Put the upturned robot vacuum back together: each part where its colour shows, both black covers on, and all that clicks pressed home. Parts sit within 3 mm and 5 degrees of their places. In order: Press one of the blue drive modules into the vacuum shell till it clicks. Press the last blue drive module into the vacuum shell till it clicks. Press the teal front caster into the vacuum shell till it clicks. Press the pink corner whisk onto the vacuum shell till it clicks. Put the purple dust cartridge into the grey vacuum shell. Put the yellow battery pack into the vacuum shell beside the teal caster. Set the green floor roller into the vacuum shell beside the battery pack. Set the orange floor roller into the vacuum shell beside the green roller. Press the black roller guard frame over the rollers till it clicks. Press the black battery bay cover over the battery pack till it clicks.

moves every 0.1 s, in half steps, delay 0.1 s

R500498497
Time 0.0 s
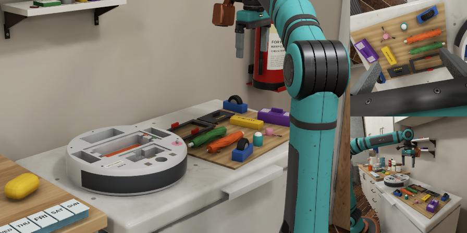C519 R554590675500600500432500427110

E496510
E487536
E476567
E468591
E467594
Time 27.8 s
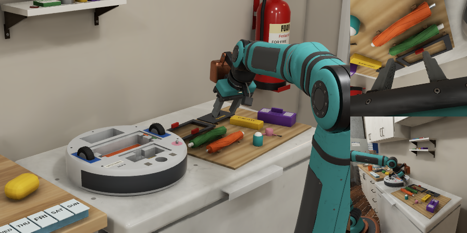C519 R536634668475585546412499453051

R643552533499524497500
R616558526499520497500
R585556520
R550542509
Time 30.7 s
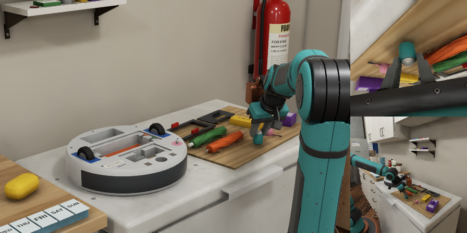C519 R561653675482586548406500465029

R428426431500486500500
R408432411500480500500
R398442401500478500500
R393454395499476502500
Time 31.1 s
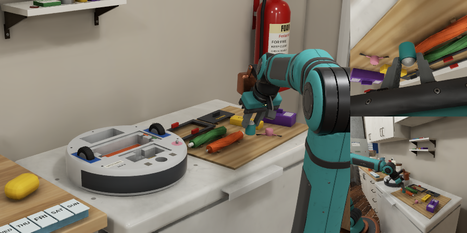C519 R552642666480586547408501460029

R389462393499474502500
R387468391499474502500
R387474390499472502500
R387478389499472502500
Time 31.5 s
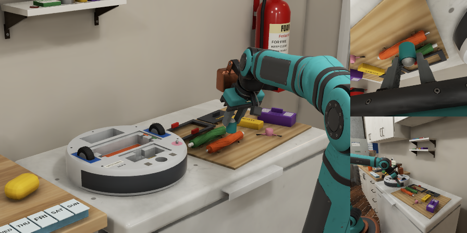C519 R535635651475586545414501449029

R388482389499472502500
R387486389501472503500
R386490388499472502500
R385494388499474502500
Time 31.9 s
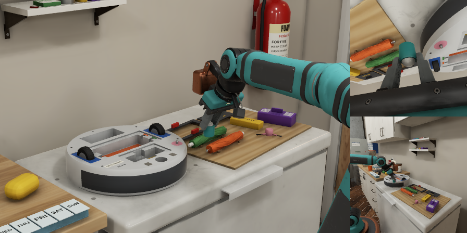C519 R518632634469586541422501438029

R385498388499474502500
R386502390497474503500
R393510395497474503500
R407518412497480503500
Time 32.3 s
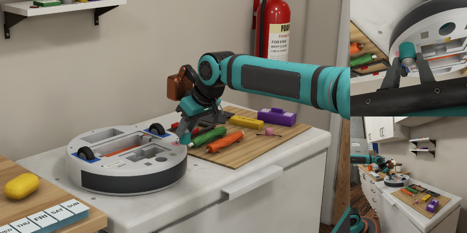C519 R501632618464586536431501428029

R430524431499486501500
R455522457
hold
hold
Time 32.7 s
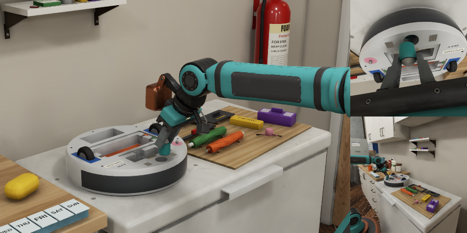C519 R489635606460586533437500422029

hold
hold
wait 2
R502508499
R502518499499500498500
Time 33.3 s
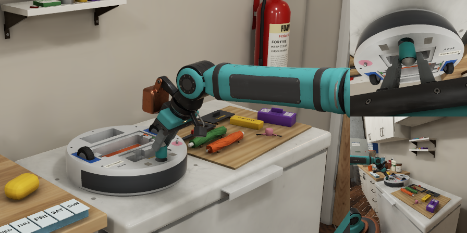C519 R487636605460586532438500422029

R502528499
R500534500
R500526500
hold
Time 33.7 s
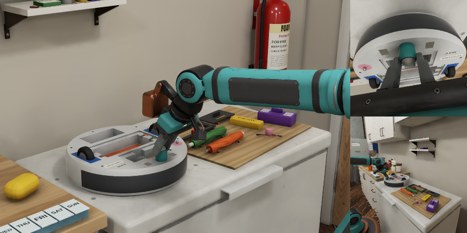C519 R487639605460586532438500422029

R502504499
hold
hold
hold
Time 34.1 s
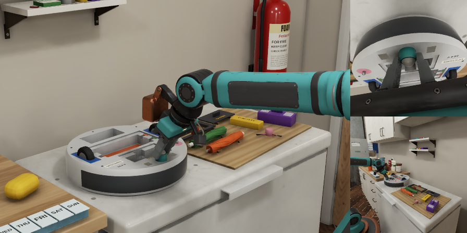C519 R487641605460586531438500422029

R500506500
R500516500
R498522501
R497526502
R495530504
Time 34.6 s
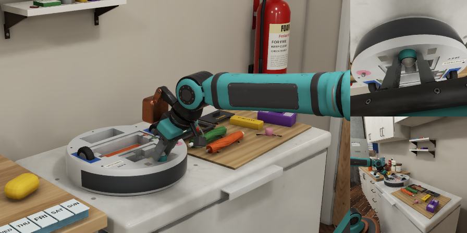C519 R487642605460586532438500422029

R494536505
R494536505
hold
hold
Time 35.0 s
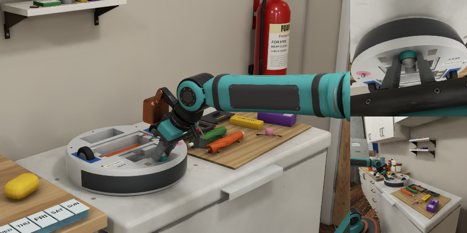C519 R487643605459585532438500422030

hold
R498518501
R502506499
R502500499
R502496499
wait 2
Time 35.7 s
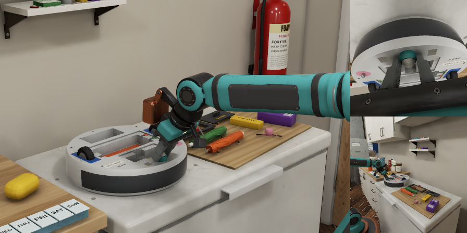C519 R487643605460586532438500422029

hold
R502494499500500500514
hold
hold
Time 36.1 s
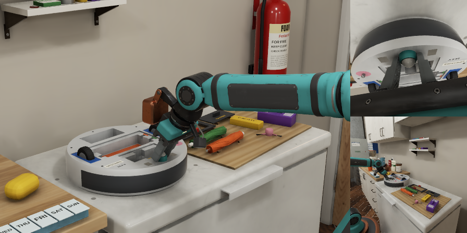C519 R487643605460586532438500422031

hold
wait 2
R502476499
R503454500
R517440515
